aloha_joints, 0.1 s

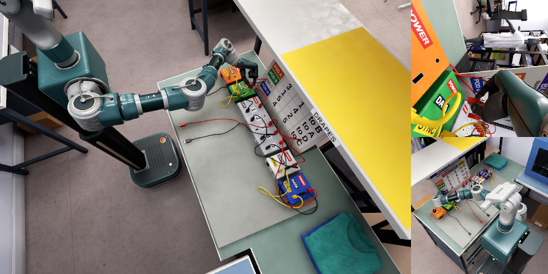R joints 78 5 -95 54 26 -87 42, 719 -84 917, 1 -73 -68, 100 0 1, 2, tips 17 34 124, 16 57 125, 6 45 63, -10 43 56, -22 42 51. Torso joints 704. Base. Camera 325 -592 1723, 9 37 -92, 93 -35 -5
[1.359, 0.089, -1.665, 0.937, 0.454, -1.513, 0.739, 0.02, 0.017, 0.034, 0.124, 0.016, 0.057, 0.125, 0.006, 0.045, 0.063, -0.010, 0.043, 0.056, -0.022, 0.042, 0.051, 0.704, 0.000, 0.000, 0.000]

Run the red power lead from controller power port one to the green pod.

[1.355, 0.093, -1.666, 0.939, 0.452, -1.509, 0.742, 0.00, 0.017, 0.040, 0.122, 0.017, 0.051, 0.123, 0.006, 0.045, 0.064, -0.011, 0.043, 0.056, -0.021, 0.042, 0.051, 0.704, 0.000, 0.000, 0.000]
